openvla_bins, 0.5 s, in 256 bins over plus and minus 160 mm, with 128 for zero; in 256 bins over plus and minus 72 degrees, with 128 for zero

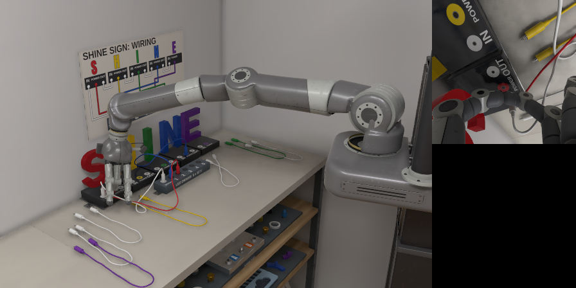R -351 143 1581, -19 93 31, 39 36 -85, 0, tips 0 -12 158, 30 113 167, 0 8 160, -30 116 164. Base. Camera 804, -1 -92 -40

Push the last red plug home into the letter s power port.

128 126 127 128 128 128 0 128 128 128 128 128 128 128 128 128 128 124 131 128 128 128
